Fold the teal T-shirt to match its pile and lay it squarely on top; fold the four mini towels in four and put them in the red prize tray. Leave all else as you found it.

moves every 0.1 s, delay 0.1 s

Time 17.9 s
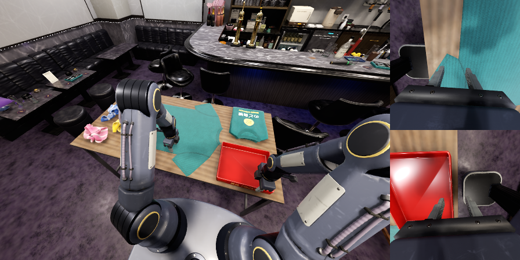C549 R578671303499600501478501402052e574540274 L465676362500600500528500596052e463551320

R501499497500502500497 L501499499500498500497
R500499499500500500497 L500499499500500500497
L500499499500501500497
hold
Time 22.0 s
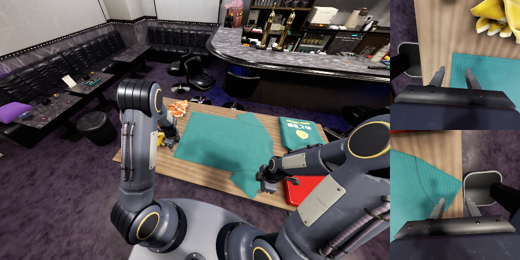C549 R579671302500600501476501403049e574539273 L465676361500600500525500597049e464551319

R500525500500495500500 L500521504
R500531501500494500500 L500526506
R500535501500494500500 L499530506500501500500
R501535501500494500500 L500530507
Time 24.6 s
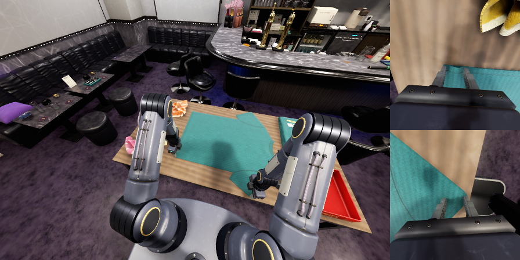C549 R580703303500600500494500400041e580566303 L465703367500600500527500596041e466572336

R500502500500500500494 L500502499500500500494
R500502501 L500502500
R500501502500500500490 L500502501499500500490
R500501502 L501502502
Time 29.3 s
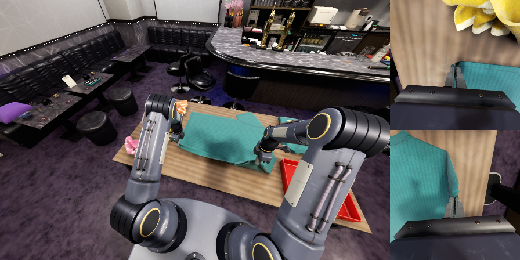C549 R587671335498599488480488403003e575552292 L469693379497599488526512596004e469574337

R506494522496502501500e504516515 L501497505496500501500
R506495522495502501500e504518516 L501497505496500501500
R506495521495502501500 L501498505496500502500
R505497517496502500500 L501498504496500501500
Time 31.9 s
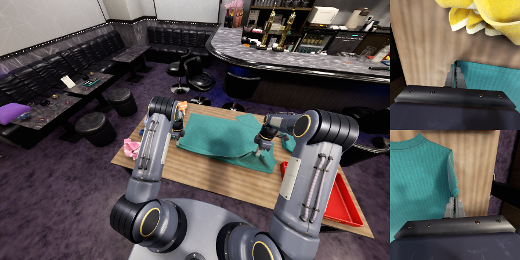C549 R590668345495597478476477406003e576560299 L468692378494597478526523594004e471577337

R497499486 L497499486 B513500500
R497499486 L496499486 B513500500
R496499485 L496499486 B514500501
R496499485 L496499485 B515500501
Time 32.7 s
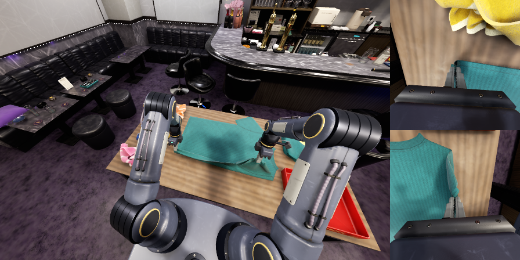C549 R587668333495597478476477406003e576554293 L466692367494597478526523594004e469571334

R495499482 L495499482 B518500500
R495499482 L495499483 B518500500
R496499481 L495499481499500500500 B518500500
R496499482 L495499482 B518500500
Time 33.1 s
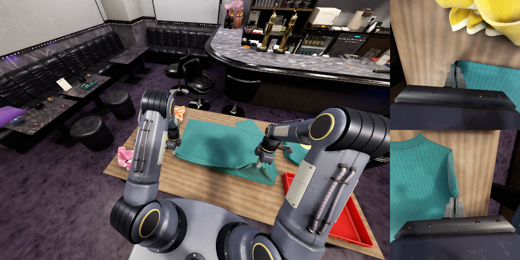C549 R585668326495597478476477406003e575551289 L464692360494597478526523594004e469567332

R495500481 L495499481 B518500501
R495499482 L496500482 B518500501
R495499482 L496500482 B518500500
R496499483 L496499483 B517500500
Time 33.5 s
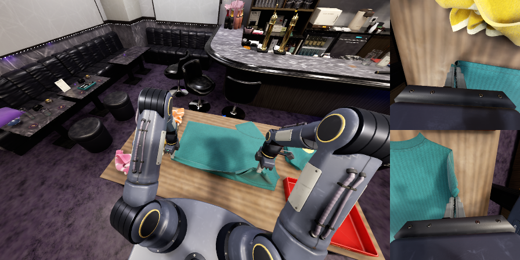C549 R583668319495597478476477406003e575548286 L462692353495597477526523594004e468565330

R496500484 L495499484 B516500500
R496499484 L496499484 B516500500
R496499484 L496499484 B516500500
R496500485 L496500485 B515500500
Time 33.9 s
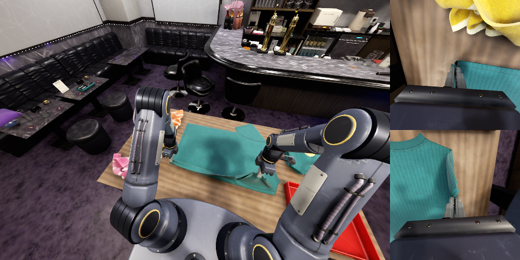C549 R582668313495597478476478406003e575545283 L460692346495597477526523594004e467562329

R496500486 L496500486 B514500500
R496499486 L496499486 B513500500
R497499487 L497499488 B512500500
R497499488 L497499488 B511500500
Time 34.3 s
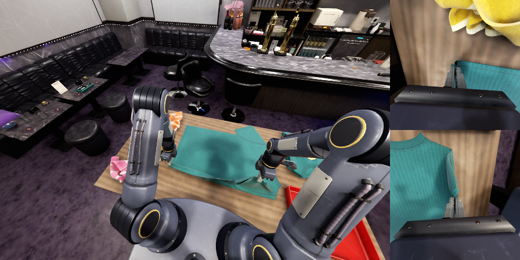C549 R580668307495597478476477406003e575544280 L459692341495597477526523594004e466561328

R498499490 L497500490 B510500500
R498499490 L498500491 B509500500
R498499492 L498499492 B508500500
R498500493 L498499493 B507500500
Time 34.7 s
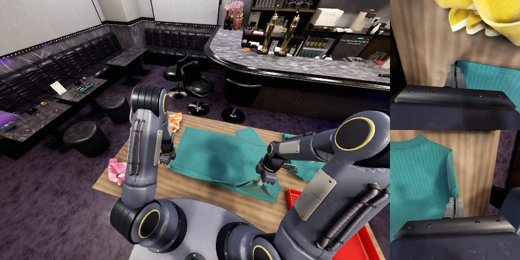C549 R579668303495597478476477406003e575542278 L458692337495597477526523594004e465560328

R498500494 L498499494 B505500500
R499499495 L499500495 B504500500
R499499497 L499499496 B503500500
R499499498
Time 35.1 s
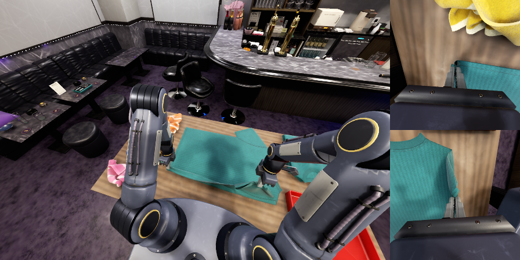C549 R579668302495597478476477406003e575542277 L458692335495597477526523594004e465559327

hold
hold
hold
hold
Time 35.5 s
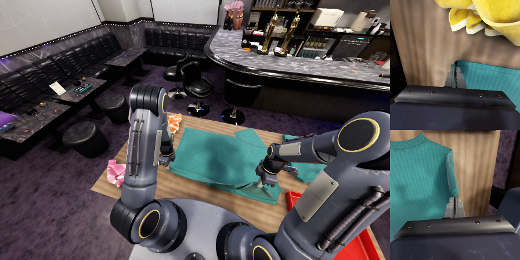C549 R579668302495597478476477406003e575542277 L458692335494597477526523594004e465559327

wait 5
R501499504499500500500 L500499501499500500500
R503500509498501500500 L501499503498500501500
R505500516497502501500 L502499505497500501500
R507501520496502501500 L503499507497500501500
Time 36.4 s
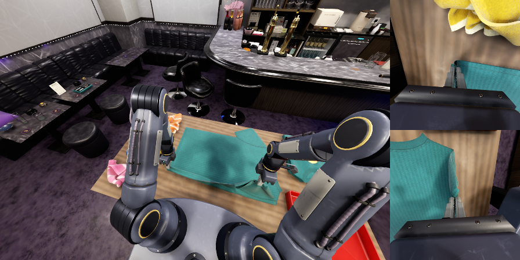C549 R580668305494597476475475406003e575543280 L458692336494597475526526593004e466560328

R507502523496502501500 L503499507496500501500
R507503522495502501500 L503499507496500501500
R507503523495502501500 L502499507496500501500
R507503523496502500500 L502500507496500501500
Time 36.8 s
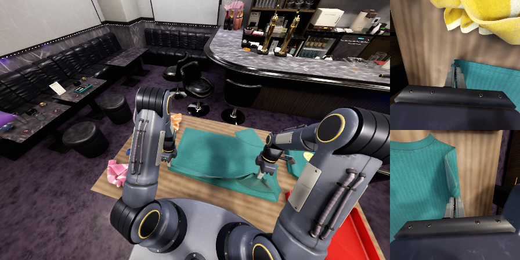C549 R583669314492595470473469409003e575548287 L459691339493595470525531592004e468562329

R506504522496502500500 L502500507495500501500
R506505522495502500500 L502500506495500502500
R507507522495502501500 L501500505495500502500
R506509522495502501500 L501501505495500501500
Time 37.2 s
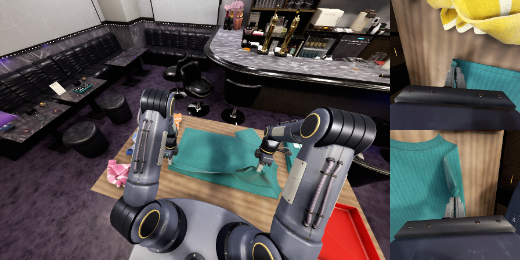C549 R585671323491593464471463412003e575555295 L460692342491593464525537590004e470565331

R506510520495502500500 L501502505495500501500
R505511519495502500500 L502502505495500501500
R505512519495502500500 L502503505494500502500
R505513518494502501500 L501503505494500502500
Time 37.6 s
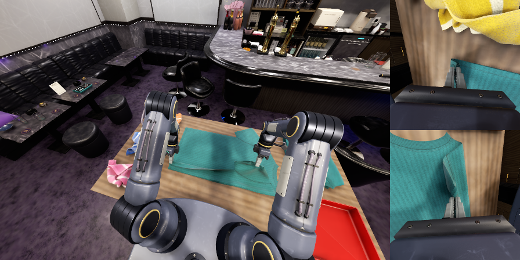C549 R588675332489590457469456416003e576565304 L461692344489590457524544587004e471569333

R505515518494502500500 L501503505494500501500
R505517517494502500500 L501503505495500501500
R504518515495502500500 L501504504495500501500
R504519513494502500500 L501505503494500502500
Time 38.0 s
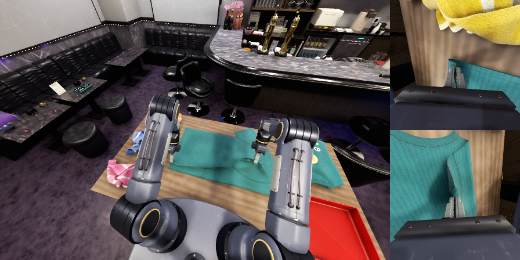C549 R590682340487586450467449421003e577579312 L461694347487586450523551583004e472575336

R503520510494502500500 L501505502494500502500
R503522508494503500500 L501506502494500502500
R502523506494503500500 L500506501494500501500
R502522505493502500500 L500506501494500501500
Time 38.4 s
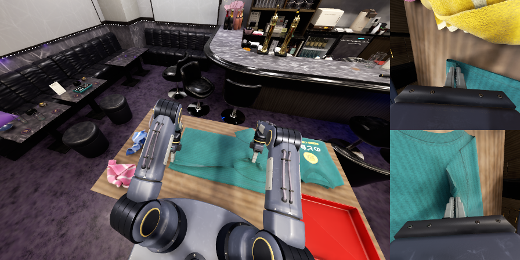C549 R591691344485581443464442427003e578595317 L462697348485581443521559578004e474581339

R501519503494501500500 L500505500495500501500
R500514501496501500500 L500503500496500501500
R500507499
hold
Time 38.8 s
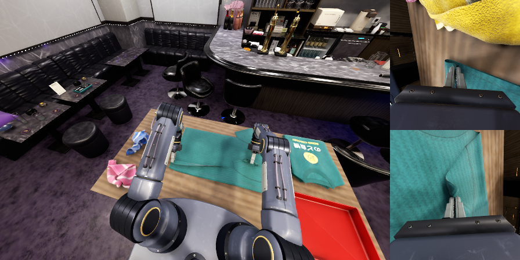C549 R592698346484576438463437432003e578611319 L462698349484577438521564574004e474587341

hold
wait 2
R499498499500500500517 L500498499500500500516
R499496499500500500532 L500497499500500500531
R499495499 L500496499
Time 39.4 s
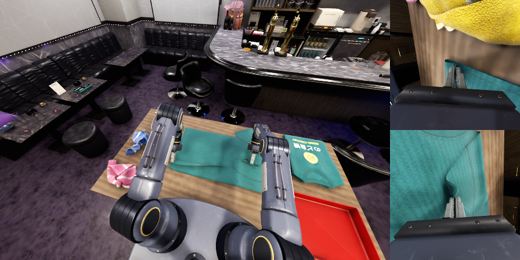C549 R592698346484577438463437432003e578612319 L462698349484577438521564574005e474588341

R500495498 L499496499
R500496498 L499496499
R500497499 L500496499
R500497501 L501497502
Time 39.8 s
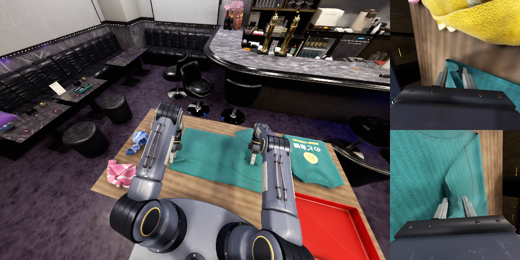C549 R592696345484577438463437432035e578610319 L462697348484577438521564574035e474587341

R501497504 L501497504
R502496507 L502497507
R502497509 L502497510
R503496511 L503496512
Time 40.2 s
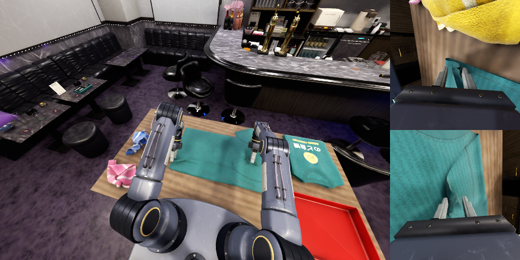C549 R592695348484577438463437432035e578612319 L462696351484577438521564574035e474587341

R504496513 L503496513
R502496509 L504494514
L505491516
L504491512
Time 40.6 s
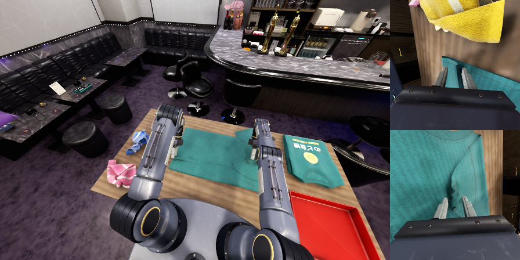C549 R593694353484577438463437432035e579627318 L464694357484577438521564574035e474589342

L501495505
hold
hold
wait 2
R500494499503500499500 L501496501503500500500
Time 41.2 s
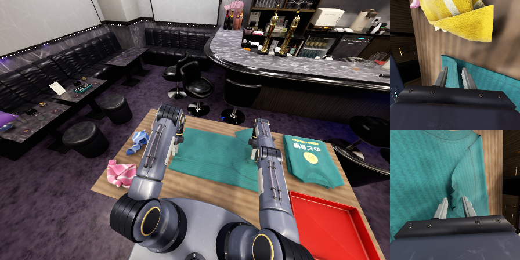C549 R593694353484576438463437432035e579628318 L464692359484577438521564574035e474590342

R501489501506501498504 L502492503506500499504
R501481504510501497500 L503486507510500498500
R502480508513502496506 L503484511513501497506
R503481512515502495500 L504485515515501496500
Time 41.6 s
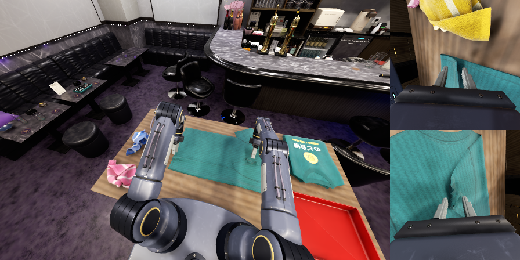C549 R594691354485581443461443428035e579612319 L465690361485581444521558578035e474584340

R505487515516501495500 L505490518516500496500
R506494518516500495500 L506496520516499496500
R508498522516500496500 L507499522516499496500
R509501527516500496500 L508501524516500496500
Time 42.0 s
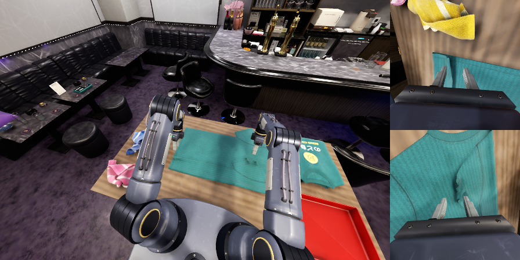C549 R596685360490592462456462418041e578594317 L467686368490592463524539589041e473574336

R511502531516500496500 L508502526516500496500
R512503535517499496500 L509504529516500496500
R513504537516499496500 L509504530516499496500
R512505535514499496500 L509504528514499496500
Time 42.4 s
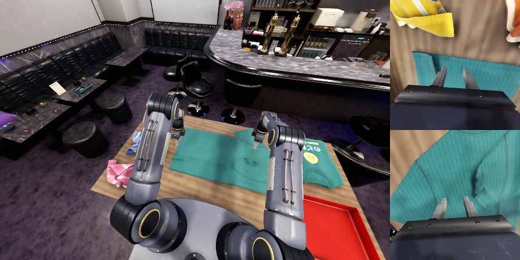C549 R600686373496599484455484412041e579593316 L470687379495599484526517595041e472571335

R510504527511500497500 L507504521511499497500
R506503516507500498500 L504503513507500498500
R502500506
hold
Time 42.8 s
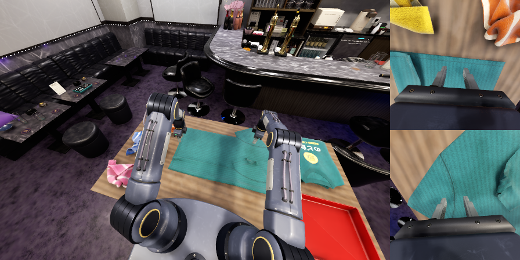C549 R604688385500600500455500411041e579598317 L473689389500600500525500597041e471572335

hold
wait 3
R499499498
hold
hold
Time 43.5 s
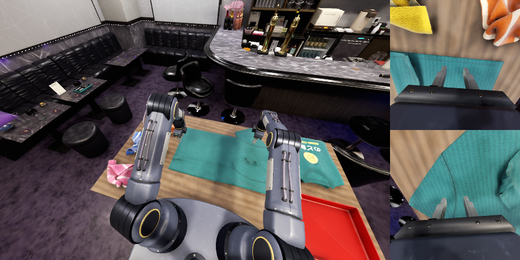C549 R604688385500600500455500411041e579598317 L474689389500600500525500597041e471572335

hold
B505500500
B516500500
B531500500
B544500500
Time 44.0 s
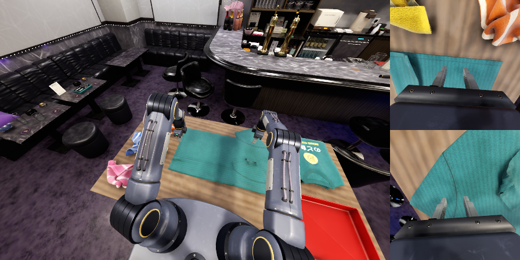C549 R604688386500600500455501411041e580598318 L474688390500600501525499597041e471572336

B553499499
B554499499
B550500500
B541500500
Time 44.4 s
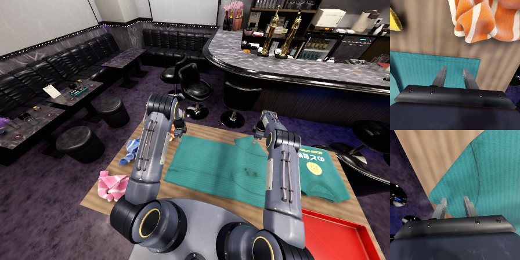C549 R604689385500600500455500411041e579598317 L474689389500600500525500597041e471572335

B530500500
B515500500
hold
hold
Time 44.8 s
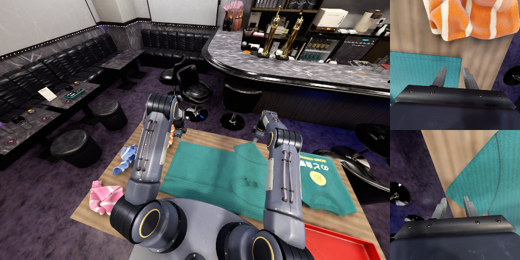C549 R604689384500600500455500411041e579597316 L473689388500600500525500597041e471572334

hold
hold
hold
hold
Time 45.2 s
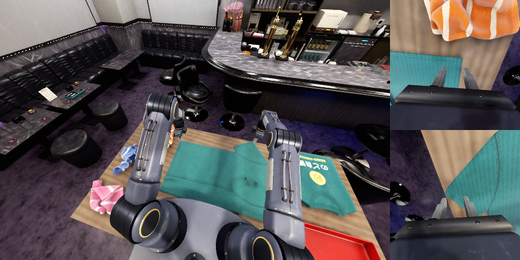C549 R604688385500600500455500411041e579598317 L474689389500600500525500597041e471572335

hold
R500503499 L499503499
R500508500 L499508499
R500515500 L499514498
